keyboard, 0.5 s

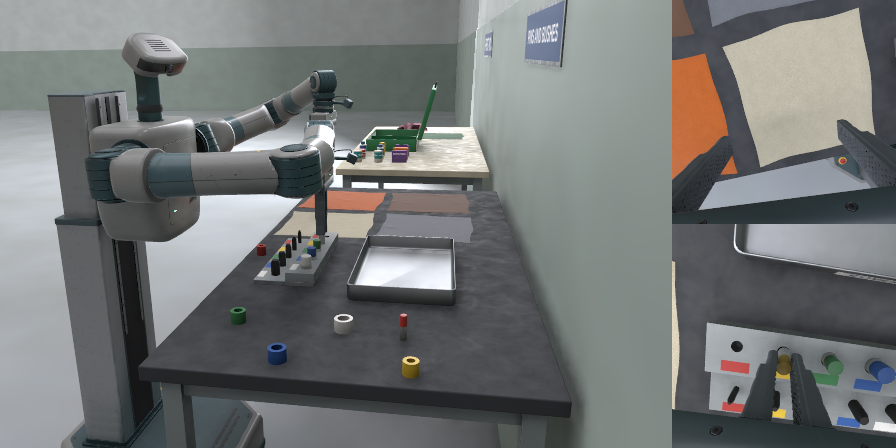R -46 460 1551, 0 100 0, -17 0 -99, 16. L -42 344 1913, 0 100 0, -26 0 -96, 128. Base. Camera 534, 0 28 96, 100 1 0

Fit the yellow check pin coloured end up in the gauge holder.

R> f12 x16
